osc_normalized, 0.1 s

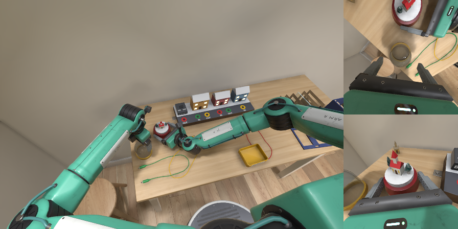R 615 256 21, 78 50 -38, 54 -84 0, 96. L 526 374 112, 1 0 -100, -80 -59 -1, 98. Base. Camera 135 318 817, 58 -14 -81, -25 -97 -1

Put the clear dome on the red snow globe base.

[0.000, 0.000, 0.000, 0.000, 0.000, 0.000, -0.56, 0.004, 0.000, -0.068, 0.000, 0.002, 0.084, -0.78, 0.000, 0.000, 0.000]
